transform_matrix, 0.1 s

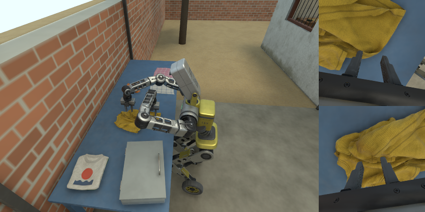R 553 8 90, 3 0 -100, -99 -13 -3, 37. L 345 22 98, 2 1 -100, -99 -12 -2, 40. Base. Camera 46 952 1013, 19 -74 -65, -97 -24 -1
right matrix: 0.125 -0.992 0.034 0.553 -0.992 -0.125 0.000 0.008 0.004 -0.034 -0.999 0.090; gripper: 0.037
left matrix: 0.122 -0.992 0.022 0.345 -0.992 -0.122 0.010 0.022 -0.008 -0.023 -1.000 0.098; gripper: 0.040
base: 0.000 0.000 0.000

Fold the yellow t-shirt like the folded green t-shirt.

right matrix: 0.126 -0.991 0.035 0.552 -0.992 -0.126 0.001 0.018 0.004 -0.035 -0.999 0.083
left matrix: 0.123 -0.992 0.032 0.328 -0.992 -0.123 0.002 -0.016 0.002 -0.032 -0.999 0.087
